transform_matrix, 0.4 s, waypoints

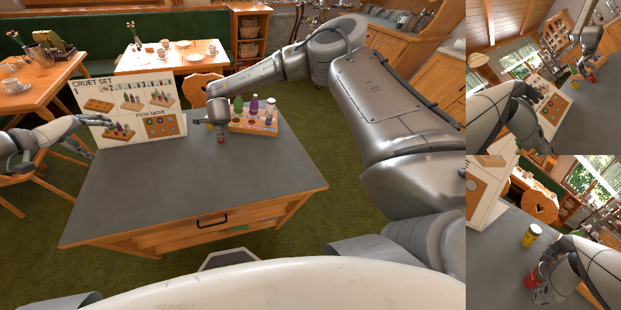R 673 -44 861, 2 -1 -100, 98 -20 2, 58, tips 13 14 134, 25 87 135, 7 88 136, -11 88 132. L 555 361 1004, 35 -24 -90, -75 51 -43, 104, tips 9 10 133, 25 -113 134, 6 -113 135, -11 -113 131. Base. Camera 130 -10 1383, 61 -10 -79, -17 -99 0
right matrix: 0.199 0.980 0.023 0.673 0.980 -0.198 -0.007 -0.044 -0.003 0.024 -1.000 0.861; gripper: 0.058; thumb: 0.013 0.014 0.134; index: 0.025 0.087 0.135; middle: 0.007 0.088 0.136; ring: -0.011 0.088 0.132
left matrix: -0.561 -0.749 0.352 0.555 -0.828 0.508 -0.239 0.361 0.000 -0.426 -0.905 1.004; gripper: 0.104; thumb: 0.009 0.010 0.133; index: 0.025 -0.113 0.134; middle: 0.006 -0.113 0.135; ring: -0.011 -0.113 0.131
base: 0.000 0.000 0.000

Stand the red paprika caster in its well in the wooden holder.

right matrix: 0.199 0.980 0.024 0.673 0.980 -0.199 -0.007 -0.043 -0.002 0.025 -1.000 0.861; gripper: 0.037; thumb: 0.015 0.026 0.134; index: 0.025 0.076 0.135; middle: 0.007 0.077 0.136; ring: -0.011 0.078 0.132
left thumb: 0.009 0.011 0.133; index: 0.025 -0.114 0.134; ring: -0.011 -0.114 0.131
